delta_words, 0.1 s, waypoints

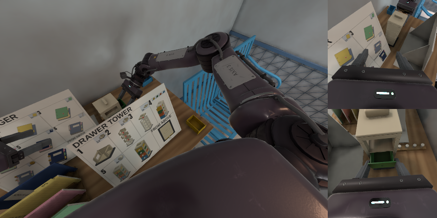R -221 535 398, -56 64 -53, -68 0 73, 67. L -433 404 153, 29 62 73, 93 0 -37, 78. Base. Camera 651, 0 83 56, 100 0 0

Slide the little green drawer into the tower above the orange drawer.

R left 4 near 4 tipaway 0 open 9 L right 1 away 1 B500500500
